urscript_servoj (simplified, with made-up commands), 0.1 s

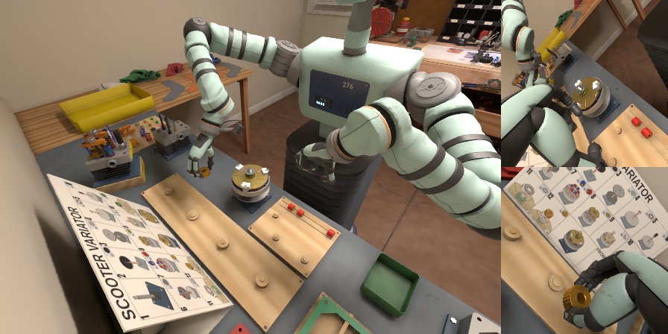R joints 110 67 -107 118 -139 63 -110, 520 -169 132, 0 0 -100, 100 6 0, 26, tips 12 19 104, 20 57 105, 6 59 105. L joints 60 53 -25 119 133 -106 15, 401 118 210, -1 1 -100, 0 100 1, 27, tips 13 -12 90, 13 -67 92, 5 -37 62. Torso joints 231. Base. Camera 770 292 580, -52 -54 -66, -70 71 -4
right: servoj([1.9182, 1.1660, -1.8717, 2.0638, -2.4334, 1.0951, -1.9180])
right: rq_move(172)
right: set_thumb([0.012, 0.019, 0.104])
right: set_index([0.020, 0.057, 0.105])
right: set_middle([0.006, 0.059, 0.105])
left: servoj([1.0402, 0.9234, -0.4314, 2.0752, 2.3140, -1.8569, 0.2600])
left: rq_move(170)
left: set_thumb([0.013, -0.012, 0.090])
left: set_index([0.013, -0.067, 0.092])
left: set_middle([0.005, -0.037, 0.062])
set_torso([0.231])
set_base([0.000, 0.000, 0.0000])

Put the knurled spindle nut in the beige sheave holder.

right: servoj([1.8401, 1.1301, -1.8888, 1.9509, -2.4846, 1.0702, -1.8679])
right: rq_move(219)
right: set_thumb([0.014, 0.040, 0.097])
right: set_index([0.019, 0.047, 0.102])
right: set_middle([0.005, 0.049, 0.101])
left: servoj([1.0954, 0.7915, -0.5148, 2.0448, 2.1885, -1.8362, 0.3196])
left: set_middle([0.005, -0.036, 0.063])
set_base([0.000, 0.000, 0.0001])
